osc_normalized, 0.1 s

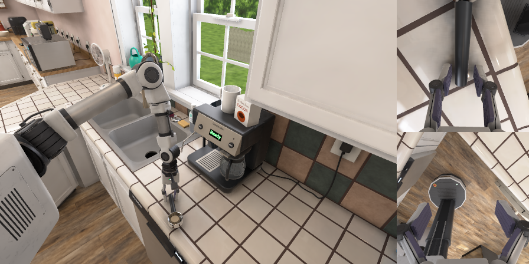R 563 -247 398, 0 0 -100, 0 -100 0, 96. L 394 387 21, -1 -25 -97, -95 -29 9, 35. Camera 540 -197 786, -3 82 -57, 100 5 1

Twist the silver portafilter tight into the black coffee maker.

[0.003, -0.001, -0.001, 0.000, 0.000, 0.000, -1.00, -0.002, 0.001, -0.004, -0.003, 0.002, 0.000, 0.99]
